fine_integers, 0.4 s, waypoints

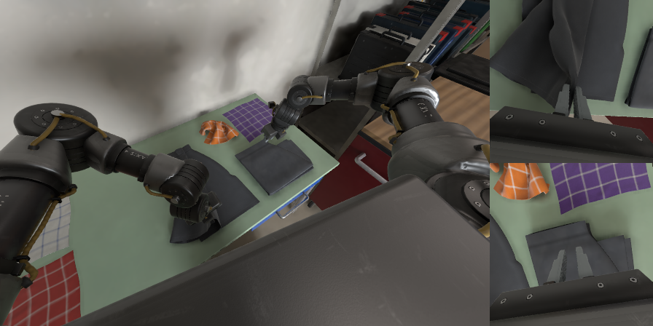R 571 -327 933, 34 7 -94, 21 -98 0, 19. L 355 14 911, 24 -13 -96, 19 -97 18, 10. Base. Head -22 56. Camera 116 -27 1517, 52 -21 -83, -37 -93 0
57114,-32669,93297,-30420,-3269,-5382,1916,35526,1388,91065,29479,3170,3404,997,0,0,0,-3830,9758

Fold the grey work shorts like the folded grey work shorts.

57115,-32655,93297,-30419,-3269,-5380,1916,36200,-3879,89500,29196,3185,3418,570,0,0,-5,-3827,9759
